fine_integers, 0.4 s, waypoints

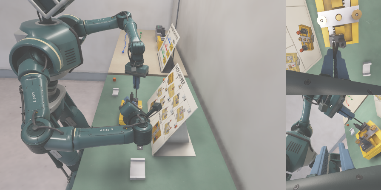R 408 -265 242, -23 97 -9, 70 10 -71, 23. L 431 -6 168, 1 2 -100, -93 37 -1, 4. Base. Camera 435 -957 705, 3 85 -53, 100 -1 5
40822,-26496,24183,-14714,-8141,-4098,2348,43145,-584,16838,-17479,25853,115,426,0,0,0

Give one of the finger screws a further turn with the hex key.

40831,-26492,24174,-14715,-8138,-4095,2348,43161,-595,16638,-11026,29270,234,26,1,1,0
